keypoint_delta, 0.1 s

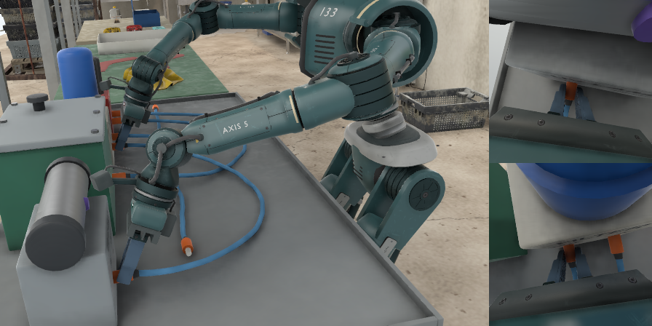R -344 463 1285, -42 90 -10, -24 0 97, 18. L -204 463 692, -38 88 -27, -22 20 95, 18. Base. Camera 518, -1 38 92, 100 4 0

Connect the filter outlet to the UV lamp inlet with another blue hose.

R503499501497502517506502483 L503499501506498483498505517 B500500500
